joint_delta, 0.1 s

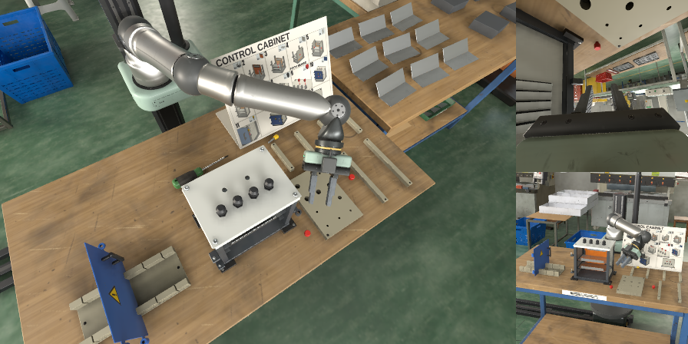R joints -4 75 68 49 63 -84 93, 811 193 143, 62 -50 -60, 63 78 0, 33. Torso joints 517. Base. Camera 935 -81 750, -40 26 -88, 52 86 2

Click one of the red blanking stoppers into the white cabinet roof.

R501523486508490515526500
